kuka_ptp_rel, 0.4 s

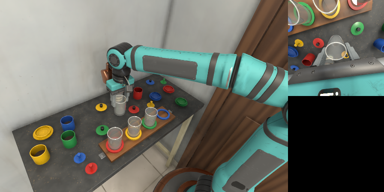R joints -29 -6 108 0 78 20, 527 259 122, 1 0 -100, -17 99 0, 58. Camera 32 492 613, 62 -46 -63, -51 -85 12

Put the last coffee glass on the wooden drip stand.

PTP_REL {A1 6.07, A2 -5.39, A3 -0.17, A4 0.19, A5 5.51, A6 -2.85}
GRIP(48.4)
